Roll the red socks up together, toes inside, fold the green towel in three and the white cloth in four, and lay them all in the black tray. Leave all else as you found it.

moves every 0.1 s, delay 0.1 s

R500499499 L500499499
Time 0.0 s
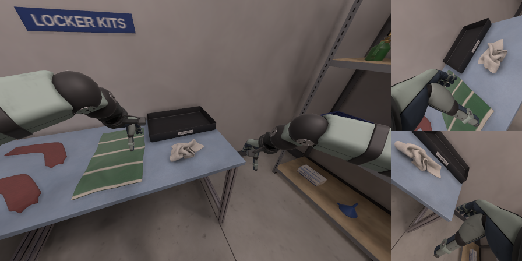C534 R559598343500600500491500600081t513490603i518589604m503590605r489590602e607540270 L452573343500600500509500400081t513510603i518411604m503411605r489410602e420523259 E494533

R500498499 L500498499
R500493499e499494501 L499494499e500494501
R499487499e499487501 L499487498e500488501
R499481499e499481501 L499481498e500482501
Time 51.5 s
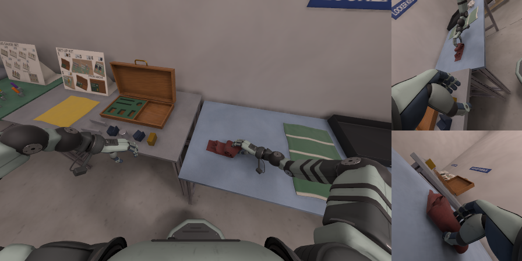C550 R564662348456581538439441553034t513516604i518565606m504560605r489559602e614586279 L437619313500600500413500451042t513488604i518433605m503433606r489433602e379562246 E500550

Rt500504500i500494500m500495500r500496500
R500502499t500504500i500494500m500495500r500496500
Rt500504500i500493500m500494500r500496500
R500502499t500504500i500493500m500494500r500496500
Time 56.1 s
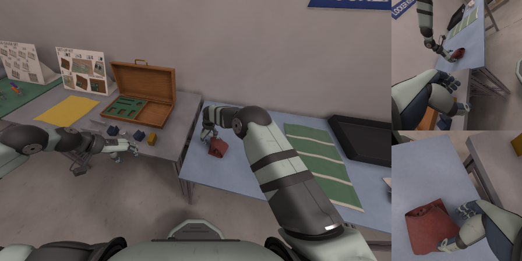C550 R528652358557582495418557507070t513498604i518581605m504581605r490581602e542559303 L437619312501600500413501451042t513488604i518433605m503433606r489433602e379562245 E500550

R517475498502501528500
R533478496504501537500
R542486494505503542500
R548501490506507543500e603532481
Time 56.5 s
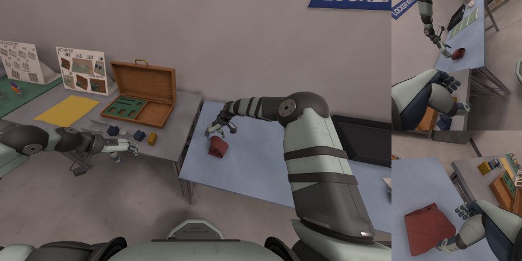C550 R538644356512599500401512511070t513498604i518581605m504581605r490581602e575552301 L437619312501600500413501451042t513488604i518433605m503433606r489433602e379562245 E500550

R550516486507512541500
R547522485507514537500
R539520487506512531500
R526513492504507519500
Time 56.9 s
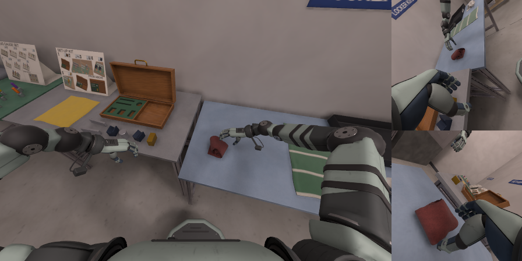C550 R553651351460591512413458526070t513498604i518581605m504581605r490581602e606575288 L437619312500600500413500451042t513488604i518433605m503433606r489433602e378562245 E500550

R510505496
hold
hold
hold
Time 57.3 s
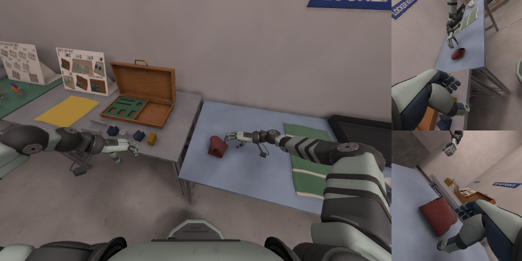C550 R556652351455588515416453527070t513498604i518581605m504581605r490581602e608579286 L437619313501600500413501451042t513488604i518433605m503433606r489433602e379562245 E500550

hold
R490495499497501494500t500498500i500502500m500502500r500502500
R479490499495501487500t500494500i500505500m500506500r500506500
R469485499494501480500t500492499i500508499m500509500
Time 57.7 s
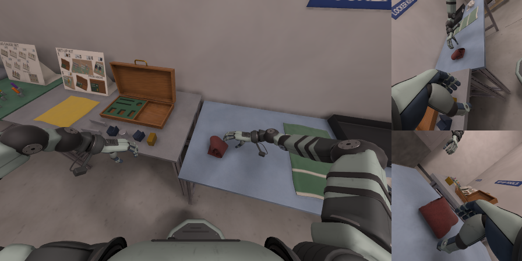C550 R552651351463592511412461529075t512496604i518583605m504583605r490583602e605572289 L437619313500600500413500451042t513488604i518433605m503433606r489433602e378562245 E500550

R466487499493501477500r500506500
R467497502493501477500r500504500
R473512503494500481500
R483523503496500488500
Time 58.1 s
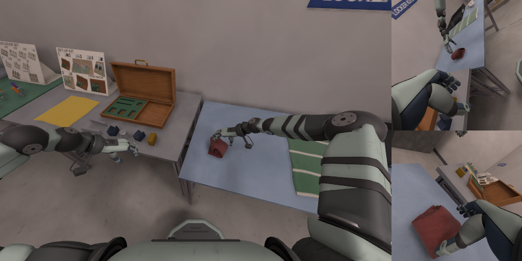C550 R540650352493600502406493532081t512490603i518589604m504590605r490589602e590558297 L437619313501600500413501451042t513488604i518433605m503433606r489433602e379562246 E500550

R492528502498500493500
R499527500499500497500
R501523498
R502518498
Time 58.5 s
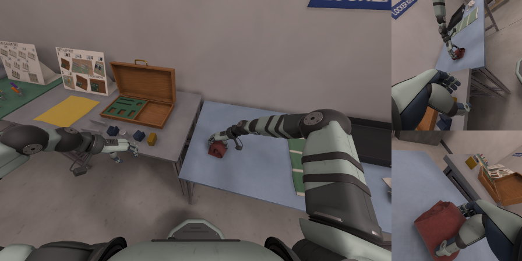C550 R538662352500600499405500532081t512490603i518589604m504590605r490590602e584564301 L437619312500600500413500451042t513488604i518433605m503433606r489433602e379562245 E500550

R502513498
R501506499
hold
hold
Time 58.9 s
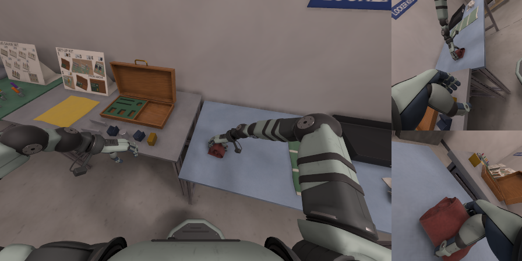C550 R538665352500600500405500532081t512490603i518589604m504590605r490590602e584567301 L437619312501600500413501451042t513488604i518433605m503433606r489433602e379562245 E500550

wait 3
Rt500508502i500498501m500497500r500497500
Rt500510501i500495501m500494500r500494500
hold
Rt500506500i500495500m500494500r500494500
Rt500506500i500495500m500494500r500494500
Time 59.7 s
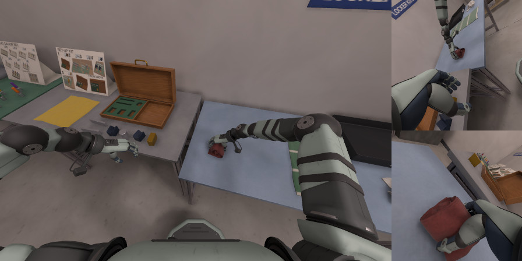C550 R538665352500600500405500532074t513498604i518584605m504585605r490584602e584567301 L437619312501600500413501451042t513488604i518433605m503433606r489433602e379562245 E500550

Rt500507500i500495500m500494500r500494500
Rt500507500i500494500m500495500r500494500
Rt500507500i500494500m500495500r500494500
Rt500507500i500494500m500495500r500494500
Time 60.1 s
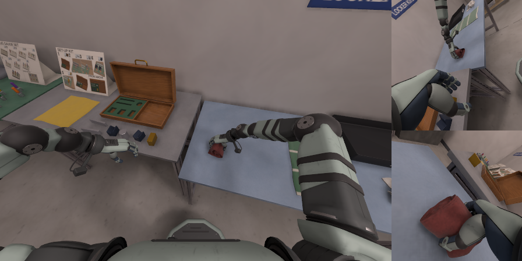C550 R538665352500600500405500532061t513504604i518578605m504578605r490577602e584567301 L437619312501600500413501451042t513488604i518433605m503433606r489433602e379562245 E500550

Rt500507500i500494500m500495500r500494500
Ri500494500m500495500r500494500
Rt500505500i500494500m500495500r500495500
Ri500494500m500495500r500495500
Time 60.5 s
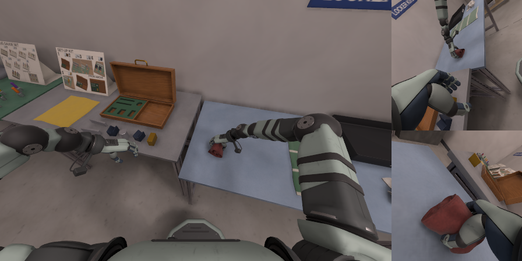C550 R538665352500600500405500532049t513510604i518571605m504572605r490570602e584567301 L437619312501600500413501451042t513488604i518433605m503433606r489433602e379562245 E500550

Rt500504500i500495500m500495500r500495500
Rt500504500i500495500m500495500r500495500
Rt500504500i500495500m500495500r500495500
Rt500504500i500495500m500495500r500495500
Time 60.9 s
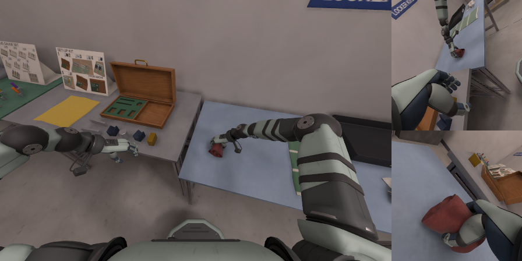C550 R538665352500600500405500532041t512513604i518566605m504567605r490565602e584567301 L437619312501600500413501451042t513488604i518433605m503433606r489433602e379562245 E500550

Rt500504500i500495500m500495500r500495500
Rt500504500i500495500m500495500r500496500
Rt500504500i500495500m500495500r500496500
Rt500505500i500495500m500495500r500496500
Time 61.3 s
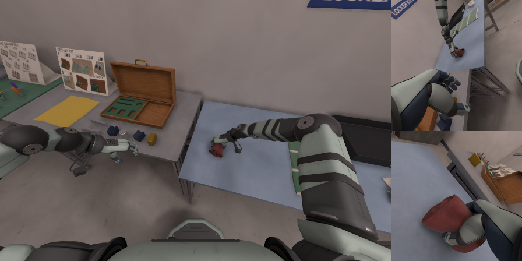C550 R538665352500600500405500532034t512515604i518561605m504561605r490560602e584567301 L437619312501600500413501451042t513488604i518433605m503433606r489433602e379562245 E500550

Ri500495500m500495500r500496500
Rt500505500i500494500m500495500r500496500
Rt500506500i500494500m500495500r500495500
Ri500494500m500495500r500495500
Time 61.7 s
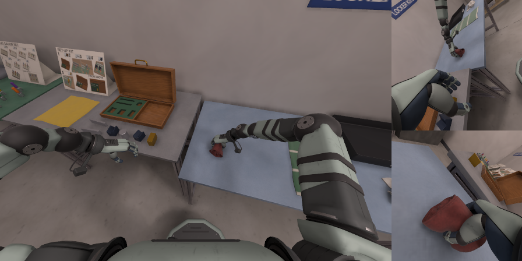C550 R538665352500600500405500532027t512517605i518557606m504556605r490556602e584567301 L437619312501600500413501451042t513488604i518433605m503433606r489433602e379562245 E500550

Rt500507500i500493500m500495500r500495500
Rt500502499i500492499m500494499r500495500
Ri500492499m500494499r500495500
Rt500502499i500491499m500494499r500495500
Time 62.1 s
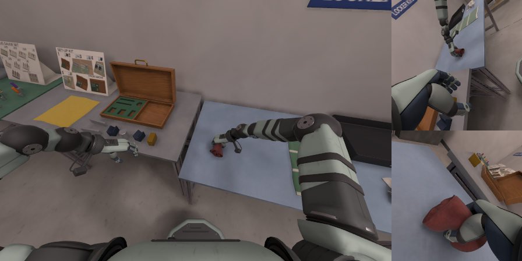C550 R538665352500600500405500532021t512518605i518552606m504551606r490551602e584567301 L437619312501600500413501451042t513488604i518433605m503433606r489433602e379562245 E500550

Rm500495500r500494500
Rt500503500i500492499m500495500r500494500
Ri499497499m500494500r500494499
Rm500494500r500493499
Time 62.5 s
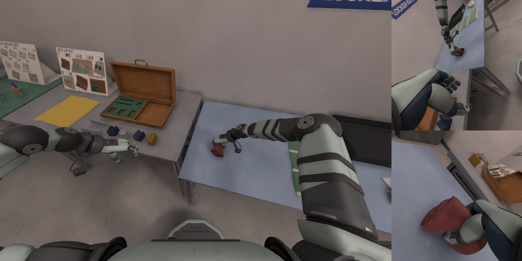C550 R538665352500600500405500532020t512515605i518547607m504547606r489545603e584567301 L437619312501600500413501451042t513488604i518433605m503433606r489433602e379562245 E500550

Rm500493499r500493499
Rm500493499
Rt500511498i500494498m500497498
Rt500516497i500491497m500497497
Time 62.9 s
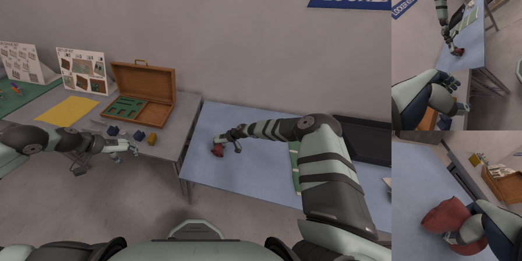C550 R538665352500600500405500532018t513514605i517547606m503542607r489540603e584567302 L437619313501600500413501451042t513488604i518433605m503433606r489433602e379562245 E500550

Rt501520496i500490497m500496497
R501500499
hold
R501498499t500516497i499491497m501495498
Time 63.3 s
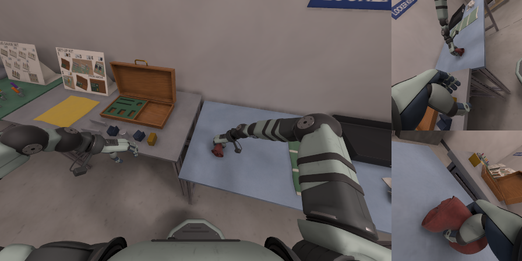C550 R539665352500600500405500532012t514518604i518544606m503542606r489540603e584567301 L437619312501600500413501451042t513488604i518433605m503433606r489433602e379562245 E500550

R501492499500502500500
R500485499500503500500r501498499
R500475499500504500500t500517496m500494497e506484495
R500469499500506500500i498491497
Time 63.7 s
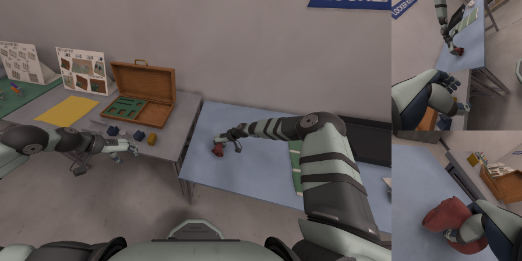C550 R538661352500600500406500535012t514518605i519544606m504542606r489540603e585562300 L437619312500600500413500451042t513488604i518433605m503433606r489433602e379562245 E500550

R499465499501512500500
R499463498501519500500
R497459496501530501500t501518496i499490496
R497456496502539502500m501494497
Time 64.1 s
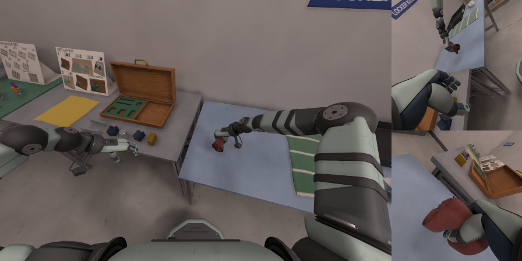C550 R538646352500600501416500555012t512518605i517543606m502542606r489540603e589549294 L437619312501600500413501451042t513488604i518433605m503433606r489433602e379562245 E500550

R499457495502543502500
R507463496502545501500e493470486
R522476497502545500500
R535487498503545500500
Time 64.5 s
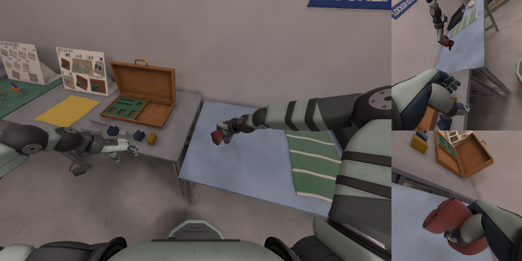C550 R539630351499600505465495593011t510518605i517542605m502541606r489540603e588536288 L437619313501600500413501451042t513488604i518433605m503433606r489433602e379562246 E500550

R544494499503545500500
R546496499502545500500
R547497499502546500500
R544497499502543499500
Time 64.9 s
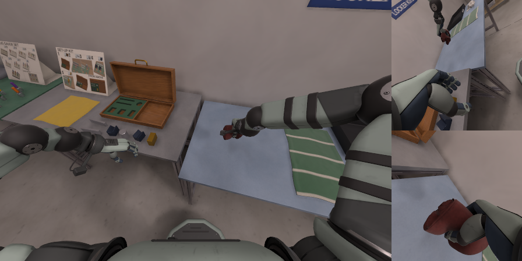C550 R557627350503600508529492595010t510519605i517542605m502541606r489540603e580532288 L437619313500600500413500451042t513488604i518433605m503433606r489433602e379562245 E500550

R536498499501535499500
R525499499500525499500
R513500499500513500500
hold
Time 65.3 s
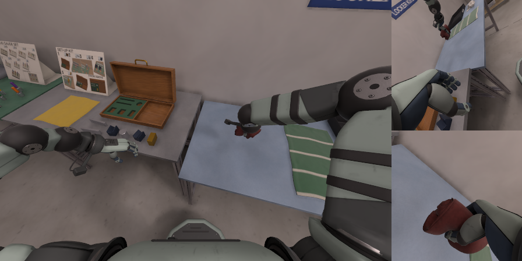C550 R570626350507599507567490574010t509519605i517542605m502541606r489540603e576533290 L437619313501600500413501451042t513488604i518433605m503433606r489433602e379562245 E500550

hold
hold
R501500499
hold
B501497499
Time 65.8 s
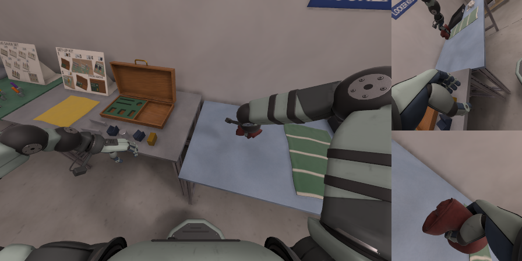C550 R571626350507599507568490573010t509519605i517542605m502541606r489540603e575533291 L437619313501600500413501451042t513488604i518433605m503433606r489433602e379562245 E500550

B502491498
B504483496
B505476494
B507469493
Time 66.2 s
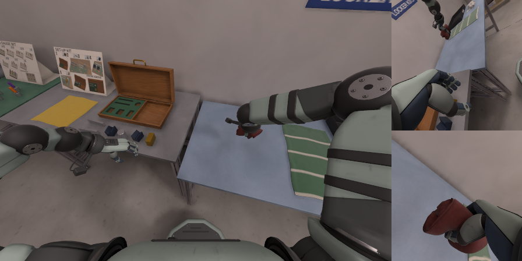C550 R572626350508599507568489573010t509519605i517542605m502541606r489540603e579533291 L438619313501600500413501451042t513488604i518433605m503433606r489433602e382562247 E500550

B508463491
B510457490
B510452489
B511447487
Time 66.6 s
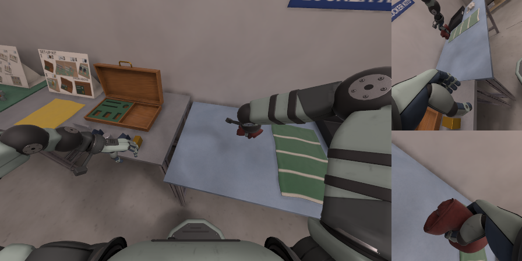C550 R571626350507599507568490573010t509519605i517542605m502541606r489540603e579533291 L437619313501600500413501451042t513488604i518433605m503433606r489433602e382562247 E500550

B512442486
B514438485
B515434484
B515431484
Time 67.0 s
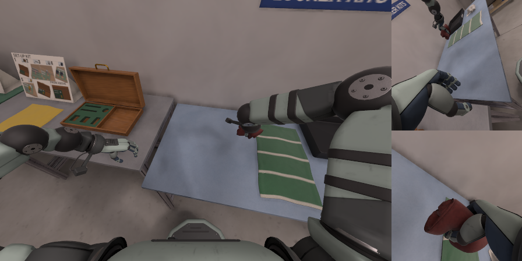C550 R571626350507599507568490573010t509519605i517542605m502541606r489540603e581533291 L437619313501600500413501451042t513488604i518433605m503433606r489433602e384562247 E500550

B514430484
B515428483
B515427482
B516427482
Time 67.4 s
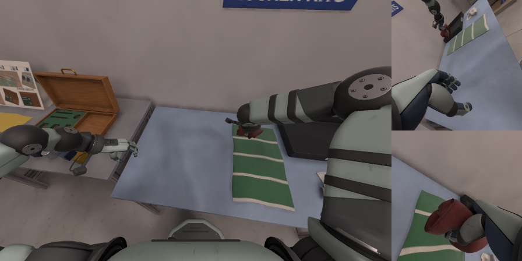C550 R571626350507599507568490573009t509519605i517542605m502541606r489540603e580533291 L437619312501600500413501451042t513488604i518433605m503433606r489433602e383562247 E500550

B515429483
B515430484
B515431484
B514434484
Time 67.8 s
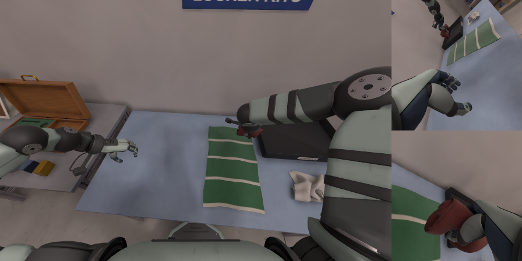C550 R571626350507599507568490573009t509519605i517542605m502541606r489540603e579533291 L437619312500600500413500451042t513488604i518433605m503433606r489433602e383562247 E500550

B513438485
B513441486
B512446487
B511451488
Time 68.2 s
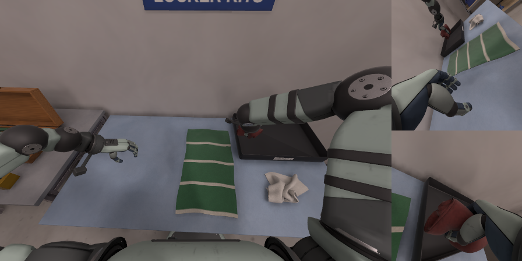C550 R570626350507599507568490573009t509519605i517542605m502541606r489540603e578533291 L437618312500600500413500451042t513488604i518433605m503433606r489433602e381562246 E500550

B509458490
B508463491
B507468493
B505476494
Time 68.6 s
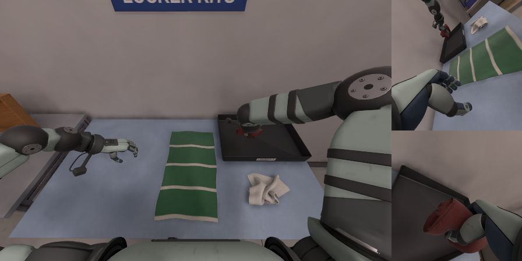C550 R570626350507599507568490573009t509519605i517542605m502541606r489540603e577533291 L437618312500600500413500451042t513488604i518433605m503433606r489433602e380562246 E500550

B504483496
B502490497
hold
hold
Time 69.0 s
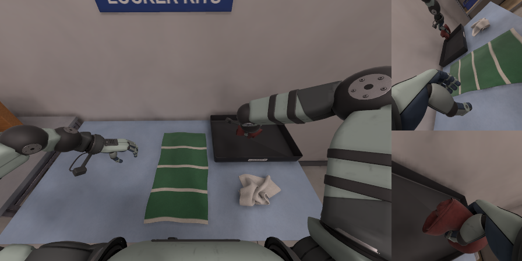C550 R570626350507599507568490573009t509519605i517542605m502541606r489540603e575533290 L437618312500600500413500451042t513488604i518433605m503433606r489433602e378562245 E500550

hold
hold
hold
hold
